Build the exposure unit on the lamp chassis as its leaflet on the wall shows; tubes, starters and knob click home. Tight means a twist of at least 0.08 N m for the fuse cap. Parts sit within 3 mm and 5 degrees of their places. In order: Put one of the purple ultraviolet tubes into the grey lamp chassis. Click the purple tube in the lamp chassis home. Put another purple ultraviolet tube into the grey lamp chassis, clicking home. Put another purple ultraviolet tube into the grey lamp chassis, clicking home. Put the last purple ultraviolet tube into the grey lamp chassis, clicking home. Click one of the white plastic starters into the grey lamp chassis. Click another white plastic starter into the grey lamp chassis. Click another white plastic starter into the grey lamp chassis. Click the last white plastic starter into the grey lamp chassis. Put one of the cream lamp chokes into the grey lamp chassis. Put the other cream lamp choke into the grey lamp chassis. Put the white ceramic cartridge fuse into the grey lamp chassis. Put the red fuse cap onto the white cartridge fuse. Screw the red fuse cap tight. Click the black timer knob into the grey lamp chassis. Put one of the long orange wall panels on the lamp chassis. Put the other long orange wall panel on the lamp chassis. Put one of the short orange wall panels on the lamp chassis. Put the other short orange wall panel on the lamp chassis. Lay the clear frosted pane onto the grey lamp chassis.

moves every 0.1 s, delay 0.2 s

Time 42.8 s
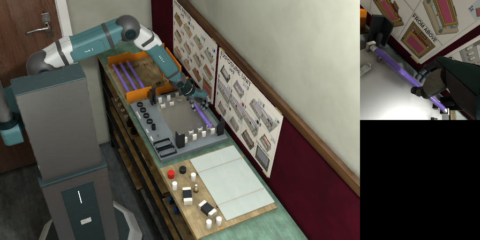C543 R525831631501600496591501541023t515527625i522566625m504566625e454704601

R453480489501501501500
R450482489501501501500
R449482489501500501500
R450484489501500501500
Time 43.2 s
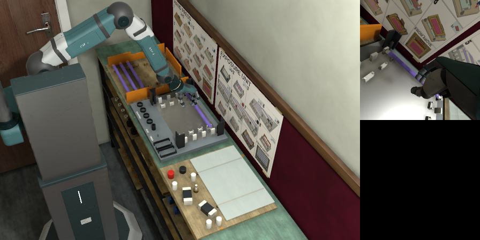C543 R510821628501600497591500540023t515527625i522566625m504566625e448690599

R455485490501500501500
R465489493
R477493496
R489497498500500501500
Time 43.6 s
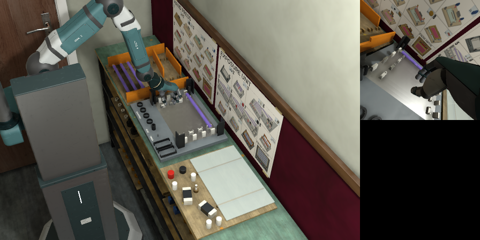C543 R489814623501600500592499540023t515527625i522566625m504566625e440677598

hold
hold
hold
B502500500
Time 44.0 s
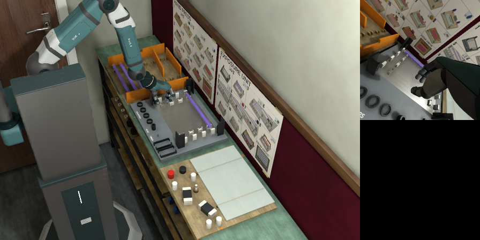C543 R483812622500600500592500540023t515527625i522566625m504566625e437674598

B510500500
B520500500
B531500500
B541500500
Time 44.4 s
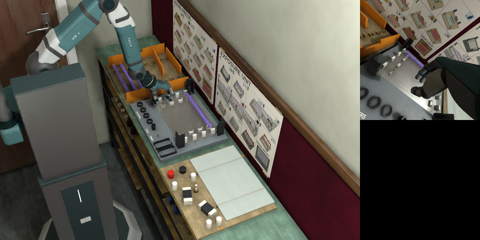C543 R482812624500600500592500540023t515527625i522566625m504566625e437674599

B549500500
B556500500
B562500500
B567500500
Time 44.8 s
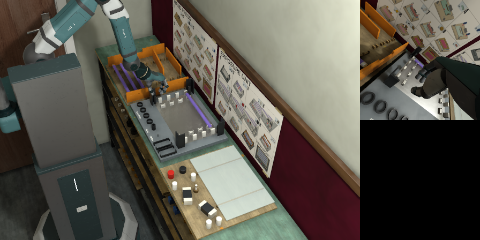C543 R475812641500600500591500540023t515527625i522566625m504566625e430674614

B569500500
B570500500
B568500500
B565500501
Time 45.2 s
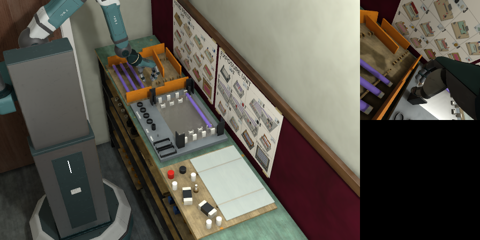C543 R463812667500600500591500540023t515527625i522566625m504566625e419674639

B560500501
B554500500
B546500500
B537500500
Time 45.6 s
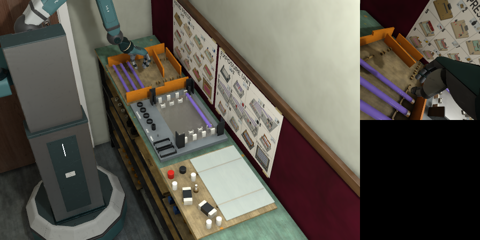C543 R452812691500600500591500540023t515527625i522566625m504566625e407674664

B527500500
B516500500
hold
hold
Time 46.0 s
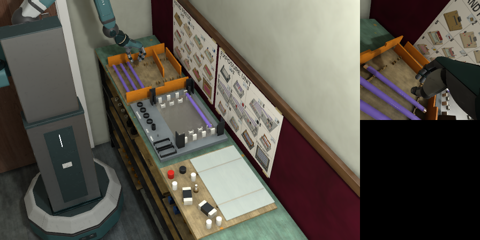C543 R446812704500600500591500540023t515527625i522566625m504566625e401674679

hold
hold
hold
hold
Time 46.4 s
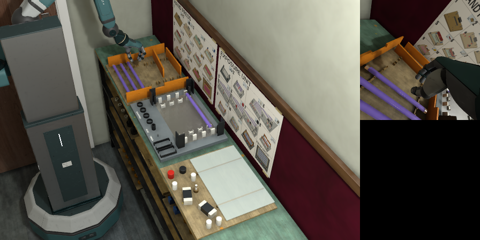C543 R446812705500600500591500540023t515527625i522566625m504566625e400674680

hold
R500505500
R499511501
R499519501
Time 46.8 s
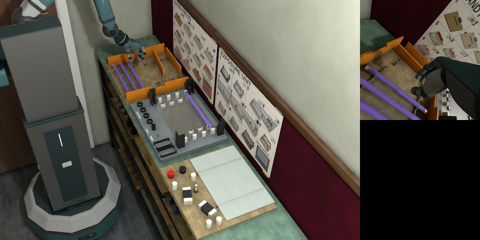C543 R446812705500600500591500540023t515527625i522566625m504566625e400674681

R499525500
R500526500
R499523500
R500516500
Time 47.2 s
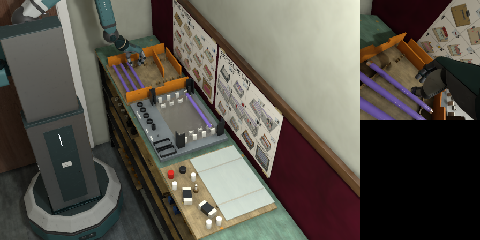C543 R446821705500600500591500541023t515527625i522566625m504566625e404681683

R500509500
R500503500
hold
hold
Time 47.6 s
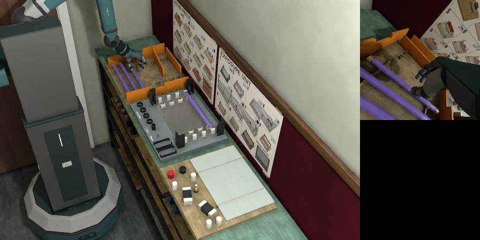C543 R446827705500600500591500541023t515527625i522566625m504566625e408687684

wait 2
R500505500
R500510501
R500516501
R500520501
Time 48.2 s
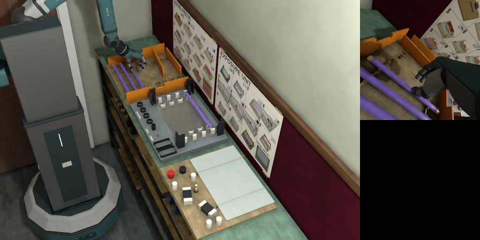C543 R445828705500600500591500541023t515527625i522566625m504566625e408688684

R499521500
R499519500
R500514500
R500508500
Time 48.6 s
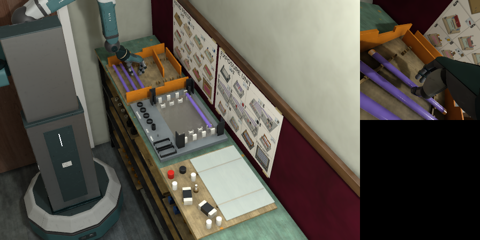C543 R445835705500600500591500541023t515527625i522566625m504566625e411695686

R500503500
hold
R500500500
Rt500506500i500495500m500496500
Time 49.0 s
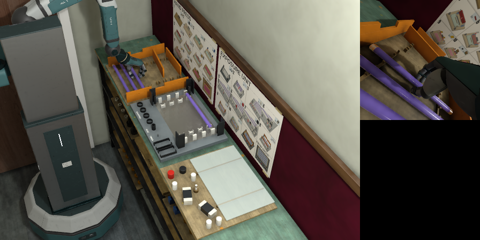C543 R445840705500600500591500541023t515527625i522566625m504566625e413699687

hold
Rt500506500i500494500m500495500
Rt500501500i500494500m500495500
Ri500494500m500495500
Rt500503499i499498499m500501500
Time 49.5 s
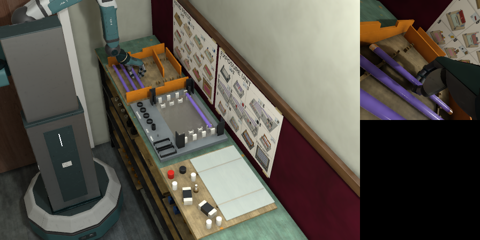C543 R445840705500600500591500541014t515532625i522561626m504562625e413699687

Rt501509497i499497498m500500499
Rt501514496i499494498m500499499
Rt502516496i500491497m500496499
Rt501514496i500490497
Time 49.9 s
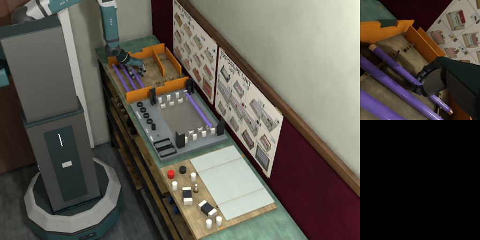C543 R445840705500600500591500541013t515532625i521559626m504560625e413699687

Rm500496498
hold
hold
R500498499
R501495499
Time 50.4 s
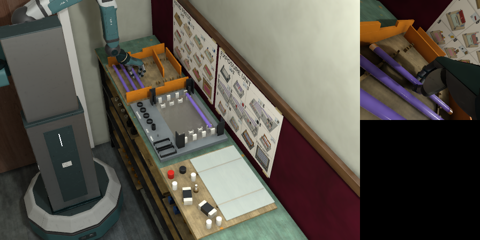C543 R445840705500600500591500541011t515533625i522558626m504560625e413699687

R501491499
R501487500
R503479502
R508472505
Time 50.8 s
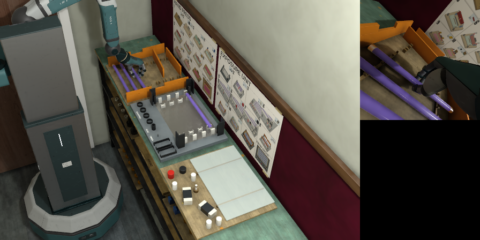C543 R446838705500600500591500540011t515534625i522559626m504560625e412697686

R517471509
R526476514500499500500
R535483519
R539490521
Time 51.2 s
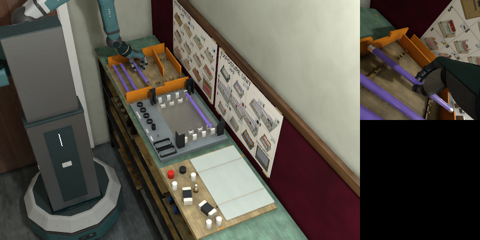C543 R449827707500600500591500541011t515534624i522558626m504560625e409688684

R540494521
R536496519
R527497515
R518498510
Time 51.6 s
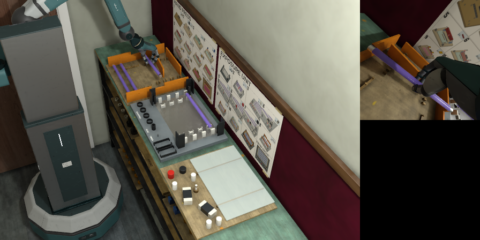C543 R465822715500600500591500541011t515534624i522558626m504560625e408689685

R509499505
hold
hold
hold
